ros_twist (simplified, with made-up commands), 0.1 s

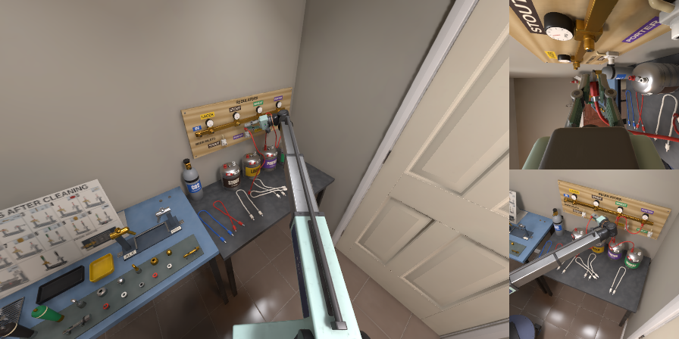R 1035 146 419, 2 97 -26, 19 -26 -95, 15. Head -4 38. Camera 41 165 865, 78 -5 -62, -6 -100 0

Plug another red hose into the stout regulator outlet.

twist: {linear: {x: 0.000, y: -0.001, z: 0.000}, angular: {x: 0.00, y: 0.00, z: 0.00}}
gripper: {position: 0.000}
head: {pan: 0.00, tilt: 0.00}
